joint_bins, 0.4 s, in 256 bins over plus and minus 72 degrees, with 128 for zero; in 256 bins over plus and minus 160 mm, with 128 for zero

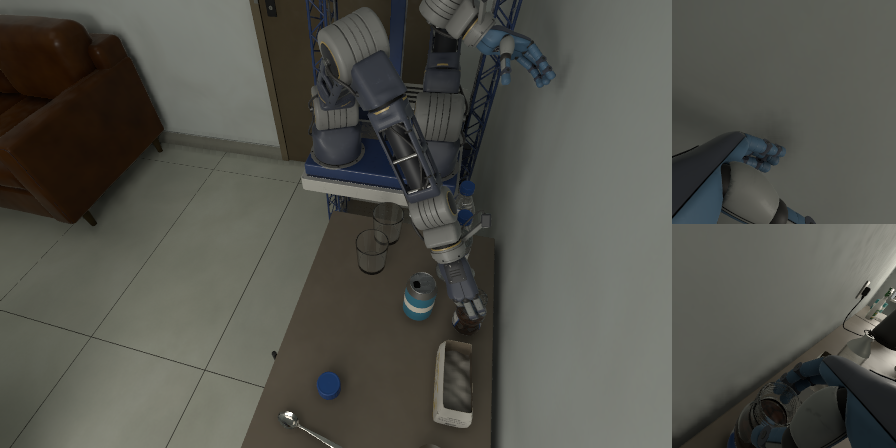R joints -24 38 22 110 38 -13 -10, 621 275 108, -11 41 -91, 97 26 0, 36, tips 13 15 104, 20 63 105, 5 63 105, -8 35 48. L joints 4 -57 6 144 124 -73 -23, 332 284 437, 78 43 -46, 54 -83 14, 81, tips 13 8 104, 18 -87 105, 3 -87 105, -11 -87 102. Torso joints 509. Camera 1054 145 804, -62 -22 -76, -27 96 -6

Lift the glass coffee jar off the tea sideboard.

121 119 118 127 135 138 126 64 128 131 127 128 126 128 128 127 128 128 129 127 128 128 128 128 128 128 128 255 128 128 128 128 128 128 128 128 128 128 128 128 128
